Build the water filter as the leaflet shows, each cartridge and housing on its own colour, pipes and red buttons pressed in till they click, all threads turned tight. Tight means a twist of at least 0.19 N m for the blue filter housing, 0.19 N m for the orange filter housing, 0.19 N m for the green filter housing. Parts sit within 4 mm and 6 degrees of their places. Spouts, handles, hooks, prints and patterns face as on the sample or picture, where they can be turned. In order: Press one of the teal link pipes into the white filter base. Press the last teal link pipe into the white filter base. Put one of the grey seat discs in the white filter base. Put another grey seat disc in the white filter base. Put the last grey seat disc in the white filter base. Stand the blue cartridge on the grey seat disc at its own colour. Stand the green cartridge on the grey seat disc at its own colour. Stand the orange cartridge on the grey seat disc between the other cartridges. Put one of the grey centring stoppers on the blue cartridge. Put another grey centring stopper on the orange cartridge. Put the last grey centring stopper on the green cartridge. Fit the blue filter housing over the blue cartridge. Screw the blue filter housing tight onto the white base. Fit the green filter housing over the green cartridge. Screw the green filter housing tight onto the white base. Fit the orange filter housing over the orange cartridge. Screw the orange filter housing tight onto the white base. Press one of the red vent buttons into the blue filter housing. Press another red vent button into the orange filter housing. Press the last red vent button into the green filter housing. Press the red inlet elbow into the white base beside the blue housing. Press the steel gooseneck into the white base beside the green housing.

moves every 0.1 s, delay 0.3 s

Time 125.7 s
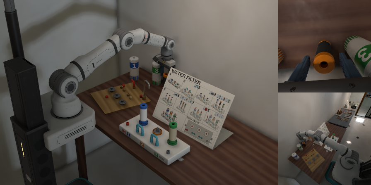C533 R543823799500600500435500576060e479730740

R500499500500500500490
R499499500500500500490
R499499500500500500490
hold
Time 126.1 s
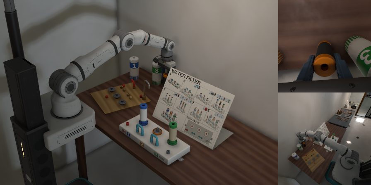C533 R543824799500600500435500576039e480731741

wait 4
R500499499
hold
hold
R500499500
hold
R500498500
R500489500
R500477500
R499463500
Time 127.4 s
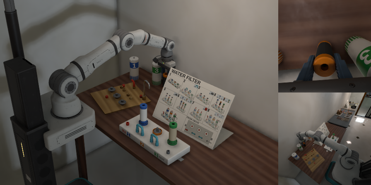C533 R543824799500600500435500576039e479730741

R500452500
R500445500
R500444499
R500444499
